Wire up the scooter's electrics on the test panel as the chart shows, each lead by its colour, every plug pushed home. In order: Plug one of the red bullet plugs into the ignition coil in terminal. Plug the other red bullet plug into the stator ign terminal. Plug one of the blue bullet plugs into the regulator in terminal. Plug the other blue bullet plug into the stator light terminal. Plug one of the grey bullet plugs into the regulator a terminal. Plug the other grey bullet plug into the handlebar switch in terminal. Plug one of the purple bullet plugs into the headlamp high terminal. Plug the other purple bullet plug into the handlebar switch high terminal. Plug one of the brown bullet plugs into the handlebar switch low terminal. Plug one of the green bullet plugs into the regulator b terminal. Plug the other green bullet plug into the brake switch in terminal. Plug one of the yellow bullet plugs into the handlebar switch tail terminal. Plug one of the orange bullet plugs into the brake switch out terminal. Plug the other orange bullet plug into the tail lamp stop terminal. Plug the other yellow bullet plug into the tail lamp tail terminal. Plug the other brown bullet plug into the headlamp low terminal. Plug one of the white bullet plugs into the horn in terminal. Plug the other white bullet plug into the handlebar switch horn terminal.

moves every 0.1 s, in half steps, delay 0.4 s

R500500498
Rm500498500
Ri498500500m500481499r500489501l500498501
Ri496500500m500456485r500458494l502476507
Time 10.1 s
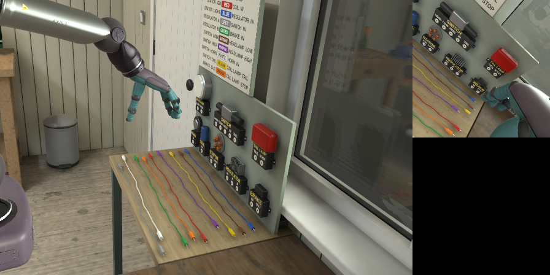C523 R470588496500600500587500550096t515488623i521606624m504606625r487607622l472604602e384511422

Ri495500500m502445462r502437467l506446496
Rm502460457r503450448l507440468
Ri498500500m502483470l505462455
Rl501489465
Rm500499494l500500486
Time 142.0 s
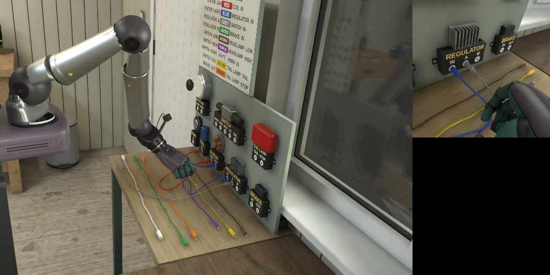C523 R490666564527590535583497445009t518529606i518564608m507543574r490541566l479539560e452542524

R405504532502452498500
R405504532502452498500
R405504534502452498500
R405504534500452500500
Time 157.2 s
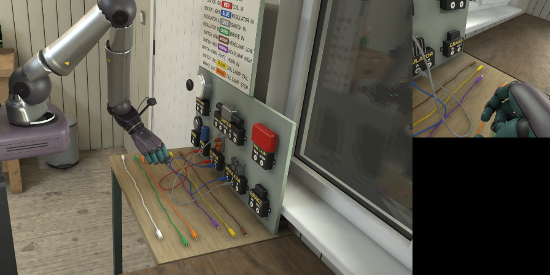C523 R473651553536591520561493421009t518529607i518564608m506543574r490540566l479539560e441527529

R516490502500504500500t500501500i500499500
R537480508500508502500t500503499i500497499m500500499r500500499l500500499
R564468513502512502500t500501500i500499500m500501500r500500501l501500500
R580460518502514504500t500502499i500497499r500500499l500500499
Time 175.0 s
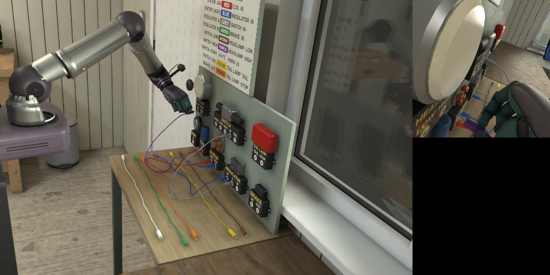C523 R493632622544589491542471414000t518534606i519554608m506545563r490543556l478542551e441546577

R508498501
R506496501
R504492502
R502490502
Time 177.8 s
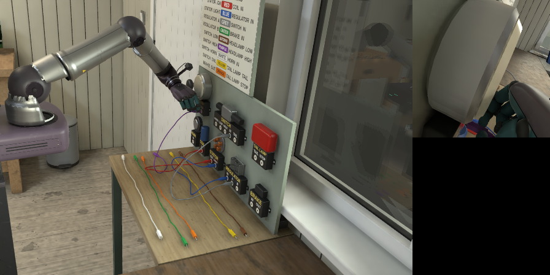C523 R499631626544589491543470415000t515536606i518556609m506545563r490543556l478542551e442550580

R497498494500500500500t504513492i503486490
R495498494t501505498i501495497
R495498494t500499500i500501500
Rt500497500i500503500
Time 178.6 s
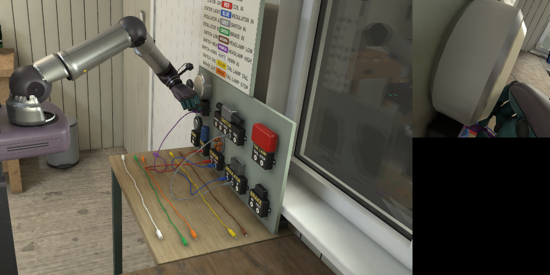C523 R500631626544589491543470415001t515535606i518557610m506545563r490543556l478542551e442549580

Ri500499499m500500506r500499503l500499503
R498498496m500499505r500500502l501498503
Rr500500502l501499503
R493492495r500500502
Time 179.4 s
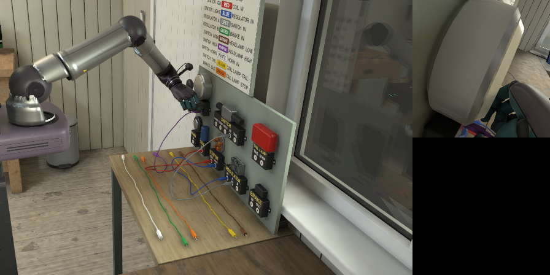C523 R500631625544589491543470415007t517531607i518563608m506544573r490541563l479539558e442549579

R429492475502476504500
R425510478505466506500
R423522480505458506500
R426530482507456507500
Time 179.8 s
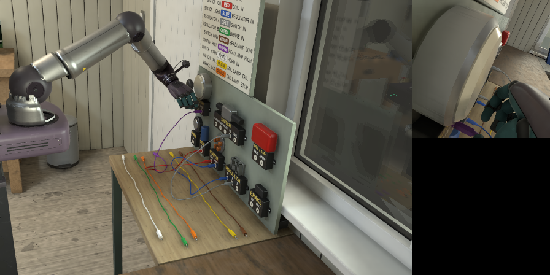C523 R495628624544589491544470415009t518530607i518564608m506544574r490541565l479539559e441546578

R426532484505454508500
R428532484505454508500
R428532484505454508500
R428532484507454507500
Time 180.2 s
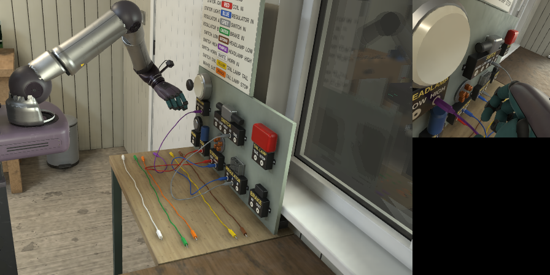C523 R483629621543590502560473425009t518530607i518564608m506544574r490541566l479539559e439537571

R428532484507454507500
R428534484507454507500e501488474
R428532484505454508500e505492475
R428534484505454508500
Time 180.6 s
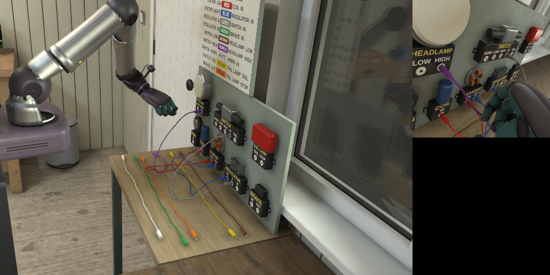C523 R471635619537592515579478442009t518529607i518564608m506544574r490541566l479539559e437532566

R430534483505452508500
R432538485507452507500
R438544488507454507500
R455554495507454507500
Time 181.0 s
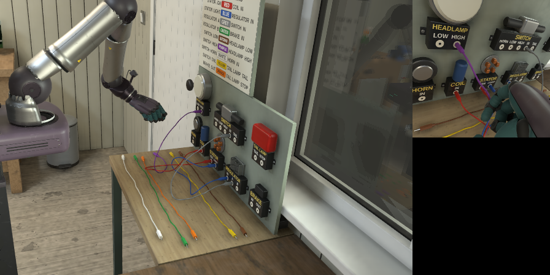C523 R459641617528592526592483464009t518529607i518564608m506544574r490541566l479539559e437529562

R478564502505454508500
R505568512505454508500
R530566515507454507500
R546560519507454507500e554556440
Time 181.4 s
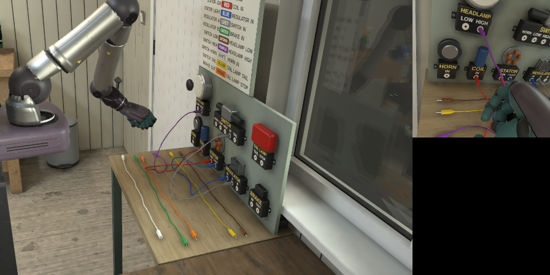C523 R448647616516592535599487490009t518529607i518564608m506544574r490541566l479539559e439530560

R554556518507452507500e551556430
R556556520507454507500
R550558521507456505500
R536558520504470504500
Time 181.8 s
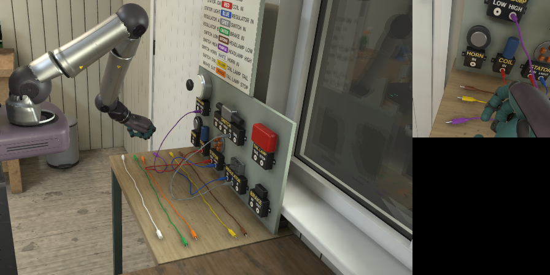C523 R448659618501592540598492516009t518529607i518564608m506544574r490541566l479539559e446538557

R520552518
R507534513
R501518508
hold
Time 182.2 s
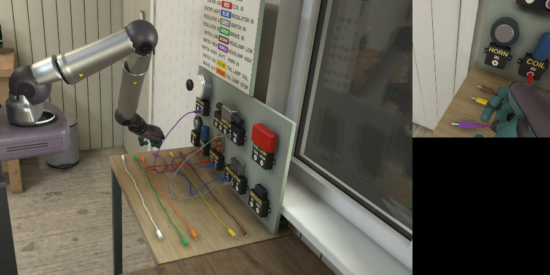C523 R456668622487590542591495541009t518529607i518564608m506544574r490541566l479539559e454548547

hold
hold
hold
hold
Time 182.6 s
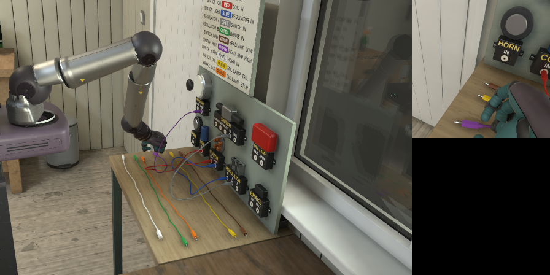C523 R457674624485590541589495544009t518529607i518564608m506544574r490541566l479539559e458555546

R500498500
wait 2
R507504509500496500500
R516512518500492500500
R521522526500490500500
R521530526500490500500
R514534519
R509532511
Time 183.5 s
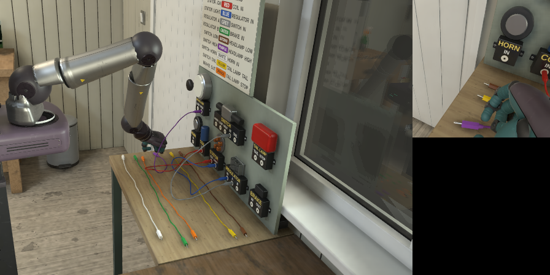C523 R458674625485590542589495545009t518529607i518564608m506544574r490541566l479539559e458556546

R505528506
R502522502
R500516500
R500510498
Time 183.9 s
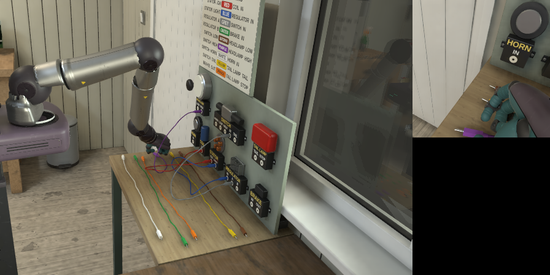C523 R461679629482590540587495549009t518529607i518564608m506544574r490541566l479539559e459560548

hold
R498502498
hold
Rt499505500i500495500
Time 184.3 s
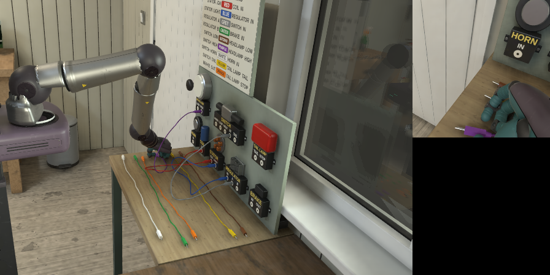C523 R462683630482590540587495550009t518529607i518564608m506544574r490541566l479539559e460565548

hold
Ri501495500
Rt500502500i501495500
Ri501495500
Rt500497500i500495500
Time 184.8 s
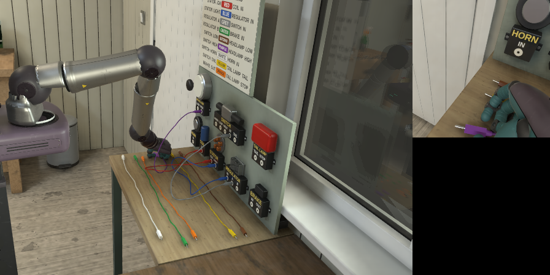C523 R462684630482590540587495550008t518530606i518563608m506544574r490541566l479539559e461566549

Rt500499499i500499498
Rt500502498i500498497m500500497r500500498l500501498
R498496498t500504498i500499498r500500497l501500497
R500488498t500504499i500498500m500500497l501500497
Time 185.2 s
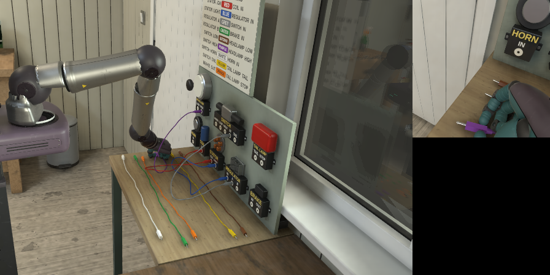C523 R462684630482590540587495550001t518534606i519557609m506544574r490541566l479539559e461566549

R500478498t500501500i500498500m500500497r500500497l501500497
R498470498t500501500m500500497r500500497
R496462498r500501498l500501499
R492456497t500502499i500498499
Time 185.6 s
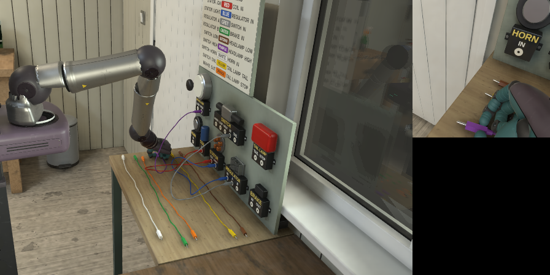C523 R462684630482590540587495550000t518535605i519556607m506544571r490541563l479539557e461566549

R491460495
R494474497
hold
hold
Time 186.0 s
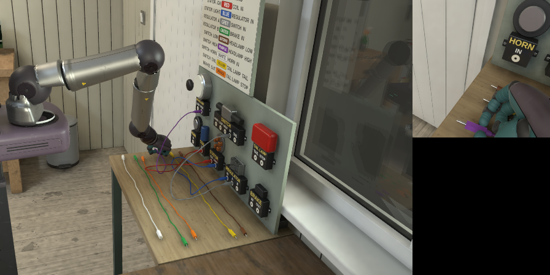C523 R461678630482590540587495550000t518535606i519556608m507544568r490541560l479540555e459560548

hold
hold
R480492480500508500500t500504498i501496498m500500499l500501499
R460484462500518498500t500505498i501495498m500500497r499501498l500501498
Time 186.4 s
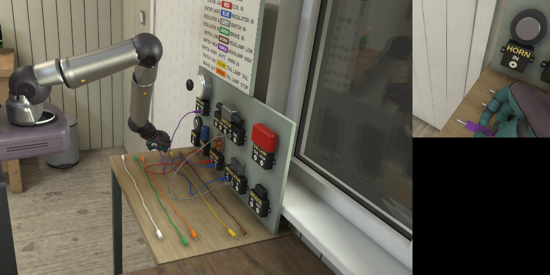C523 R460675630482590540587495550000t518535606i519556608m507544568r490541560l479540555e458557548

R437476438498528498500r500500497e490474501
R425470421498534498500t500505498i501495498m500500497r500501497l500501498e488474503
R424466406496540498500t500506497i501493497m500501498l500501498e490476497
R428462393498544498500t500507497i501492496m500501498r500501498
R441460384496546498500t501509496i502492495
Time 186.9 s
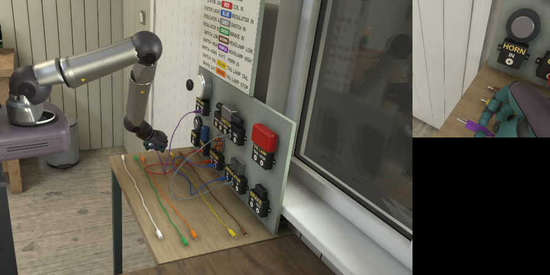C523 R457674626485590541589495545000t518535606i519556608m507544566r490542559l479541553e458555548

R457458376498546498500t501510495i502491494
R478456372496546498500t501511494i502490493
R496456370498546498500
R515458372496546498500t501510495
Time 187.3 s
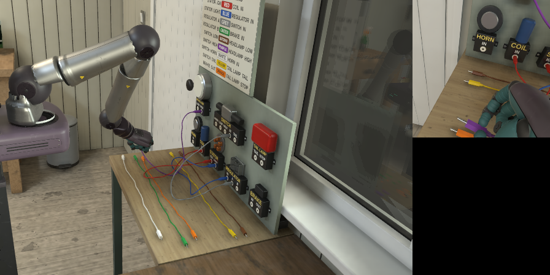C523 R446668611495590542597494523000t518535606i519555608m507545564r490543557l478542551e456551547

R527458372498546498500e476452422
R537460375496544498500e465442417
R543460379498544498500e455434414
R552458384498544498500t500507497i501492495m500500499e440426424
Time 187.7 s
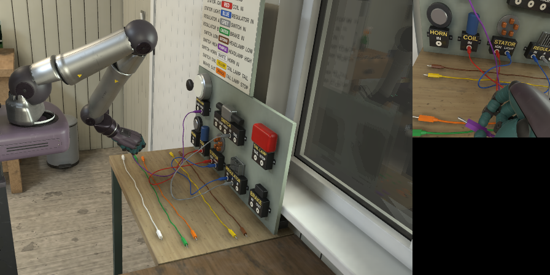C523 R443661590507591541600494498000t518536606i519555608m507545563r490543556l478542551e455547541

R559454389498546498500t500504498i501495497e427418435
R572450404496546498500e415410457
R587446424496546498500e412412481
R602442457496546498500e421424510
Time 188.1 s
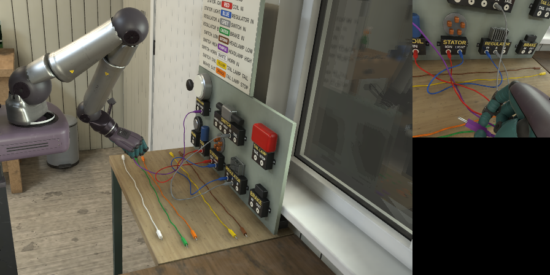C523 R450654570517592536596493473000t518536606i519555608m507545563r490543556l478542551e450538528

R611440488496546498500t500505498i501494496e441442532
R617442520498546498500
R615446542498544498500i501493496
R613448556498546498500t500504498i501495496
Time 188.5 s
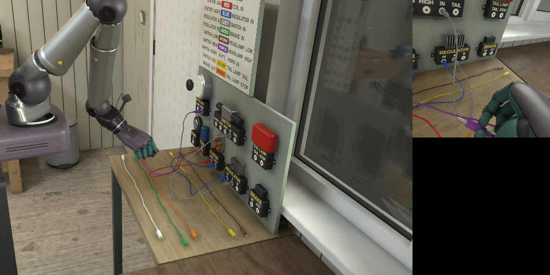C523 R463647554527592529585491449000t518535606i519556609m507545562r490543556l478542551e437524519

R609450563498546498500
R607456565498546498500e543534548
R603466561498542500500t500505498i501494497
R594484552498538500500t500506497i501493496
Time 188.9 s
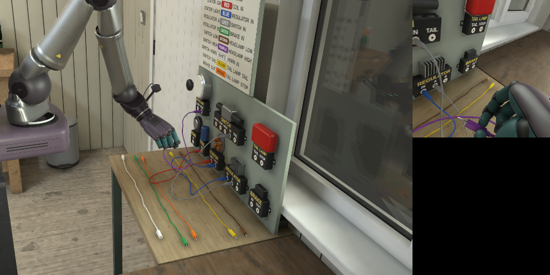C523 R482637557534592519569489429000t518535606i519555608m507545562r490543556l478542551e430516525

R581500542498532500500t501507497i502492495
R563510529498522498500t501508496i502491494
R548510519t501509495i502490493
R527506509t501510495i502489493
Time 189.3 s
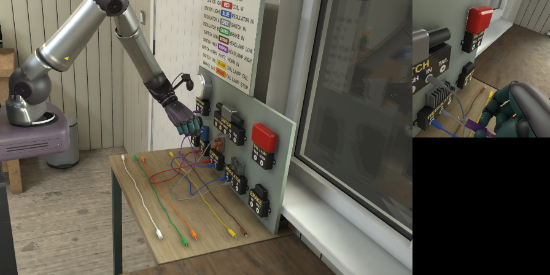C523 R501630567538592509549488414000t518535606i519556608m507545562r490543556l478542551e435521534

R512502503t500506497i502492495
Rt500503499i501495497
hold
hold
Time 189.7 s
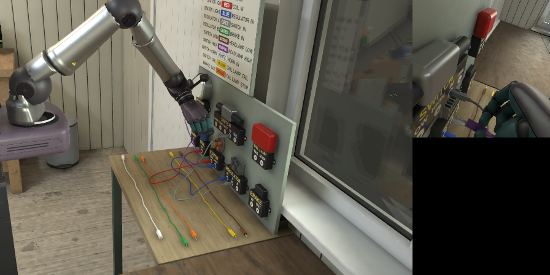C523 R512632573539592503538487408000t518535606i519556608m507545562r490543556l478542551e443529540

hold
hold
hold
hold
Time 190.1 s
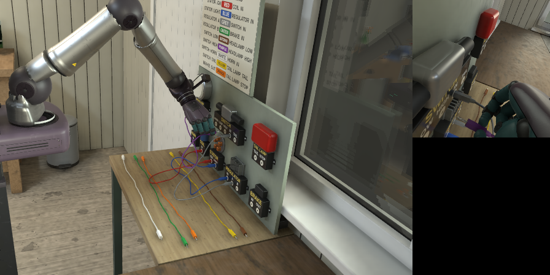C523 R512632573539592503538487408000t518535606i519555608m507545562r490543556l478542551e444530541

hold
hold
hold
hold
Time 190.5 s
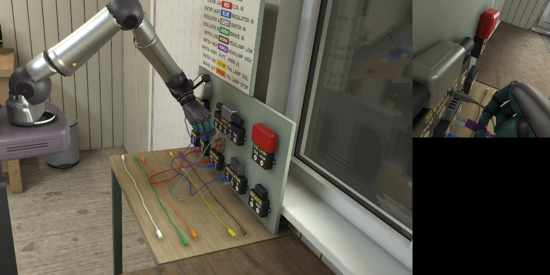C523 R512632573540592503538487408000t518535606i519555608m507545562r490543556l478542551e444530541

hold
hold
hold
hold
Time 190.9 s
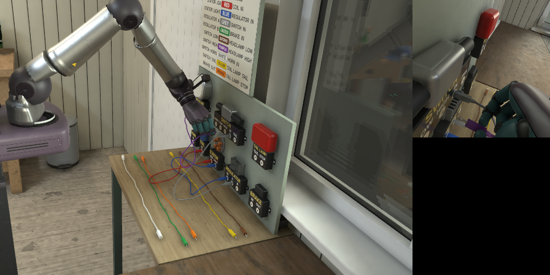C523 R512632573540592503538487408000t518535606i519555608m507545562r490543556l478542551e444530541

hold
R508500501498496500500
R517502504496492500500
R523502506496490498500
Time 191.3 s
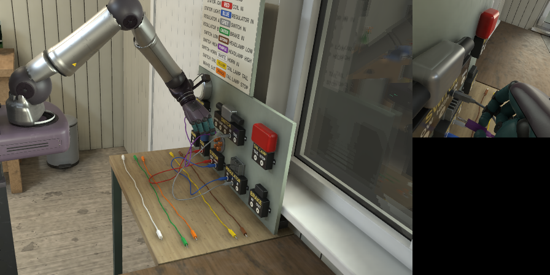C523 R512632573540592503538487408000t518535606i519555608m507545562r490543556l478542551e444530541

R521502506
R519500506
R515498504
R511498505500500500500
R508498503
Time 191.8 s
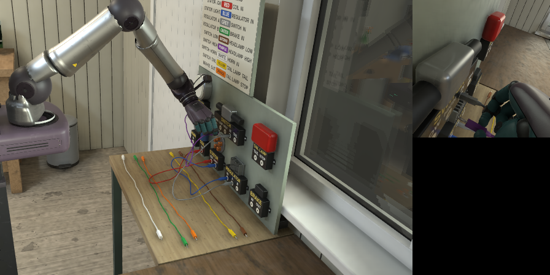C523 R515632574539592503542485410000t518535606i519555608m507545562r490543556l478542551e445531541

R506496501
R504494502
hold
R500492502t500504499i502494496
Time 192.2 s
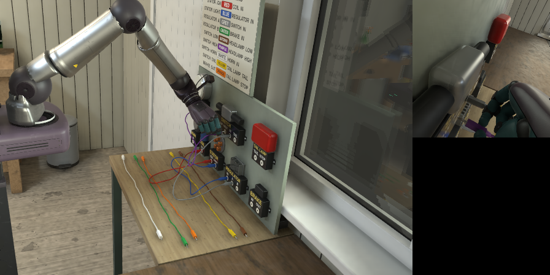C523 R518632575540592503542485411000t518535606i519555608m507545562r490543556l478542551e446532542

R500494500t500505498i502493495
Rt500507497i501492495
Rt501508496i501491494
Rt501507497i501492495
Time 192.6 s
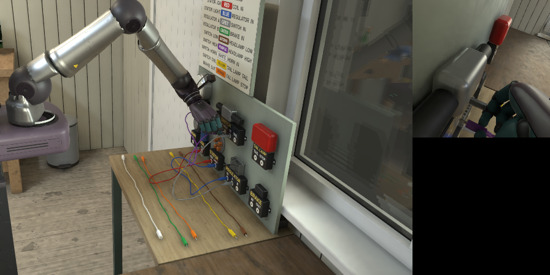C523 R519632575540592503542485411000t518535606i519556608m507545562r490543556l478542551e446533542

Rt502506497i502493495
Rt501504498i501495496
R500498500t502507497i502492495m500500501
R502496502t502511495i502489493
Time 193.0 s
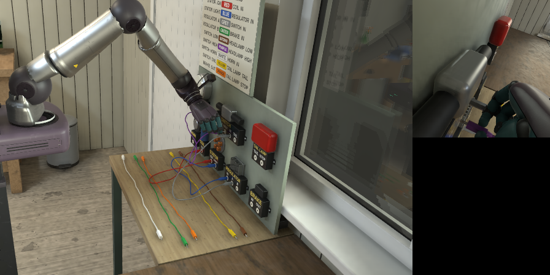C523 R519632575540592503542485411000t517535606i519555608m507545562r490543556l478542551e446533542

R504496504
R507496505t502513493i502487492
R509498505t503515492i503486491
R511498505t503517490i503484489
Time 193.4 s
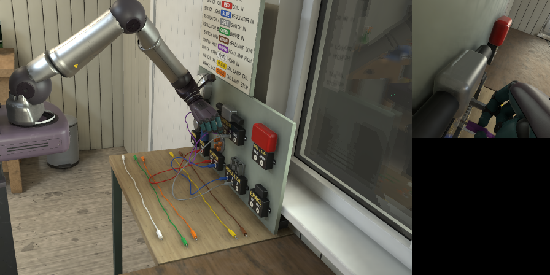C523 R519632575540592503542485411000t517535606i519555608m507545563r490543556l478542551e446533542

R511498507t504519489i504482487
R511496509t504520487i504480485m500500499
R513496511
R515496510
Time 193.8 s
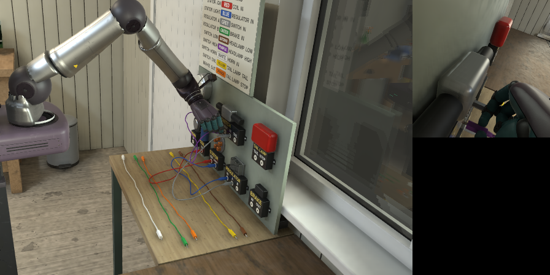C523 R520631576540592503542485411000t516535607i519556608m507545563r490543556l478542551e446533542

R517496512
R518496514
R515496512
hold
